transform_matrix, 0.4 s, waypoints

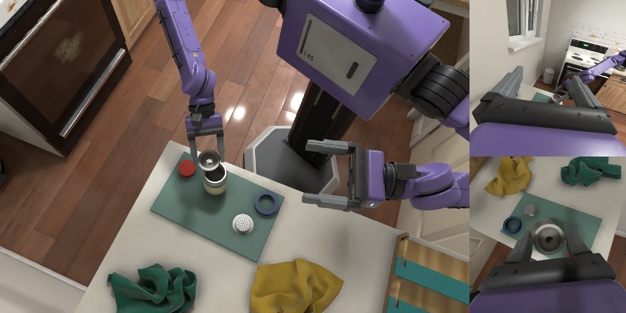R 488 -86 166, 44 58 -69, 80 -61 -1, 62. L 449 158 439, 57 -82 -7, -82 -57 0, 94. Base. Camera 713 192 992, -31 -26 -92, -69 72 3
right matrix: 0.421 0.796 0.435 0.488 0.547 -0.606 0.578 -0.086 0.724 -0.006 -0.690 0.166; gripper: 0.062
left matrix: 0.040 -0.821 0.570 0.449 -0.058 -0.571 -0.819 0.158 0.998 0.000 -0.070 0.439; gripper: 0.094
base: 0.000 0.000 0.000

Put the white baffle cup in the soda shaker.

right matrix: 0.419 0.795 0.438 0.495 0.544 -0.606 0.580 -0.056 0.727 -0.005 -0.687 0.155; gripper: 0.058
left matrix: 0.040 -0.821 0.570 0.449 -0.057 -0.571 -0.819 0.158 0.998 0.000 -0.070 0.439
